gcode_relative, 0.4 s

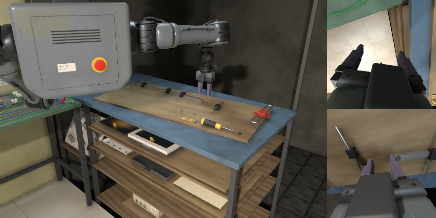R 346 -686 88, 0 -1 -100, 85 53 0, 45. L 569 13 92, 0 0 -100, 0 -100 0, 94. Base. Camera -904 48 568, 86 -33 -38, -36 -93 0

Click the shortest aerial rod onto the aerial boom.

T1 G91 G1 X-74.2 Y-29.2 Z0.5 A0.1 B0.0 C1.4 S44.8
